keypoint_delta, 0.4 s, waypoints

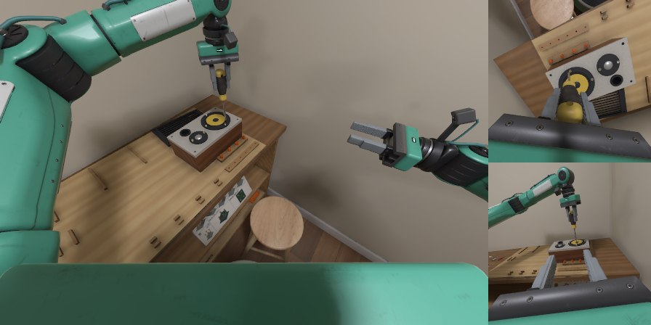R 281 270 319, -87 0 50, 50 0 87, 48. L -76 256 547, -1 100 1, -95 -1 -32, 33. Base. Head 0 50. Camera 538, 0 77 63, 100 0 0

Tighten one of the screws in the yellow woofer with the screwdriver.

R500500500 L500504498535500524471500474 B500500500
